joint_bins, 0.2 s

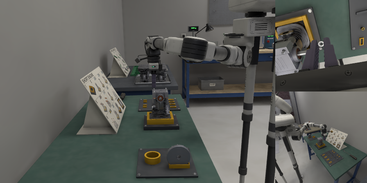R joints -50 99 83 121 79 91 109, 644 -81 1002, 1 -1 -100, -1 -100 1, 11. Torso joints 666. Base. Camera 666 1247 1290, 5 -97 -23, -100 -4 -4

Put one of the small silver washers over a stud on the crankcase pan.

109 131 117 127 120 136 146 23 128 128 128 128
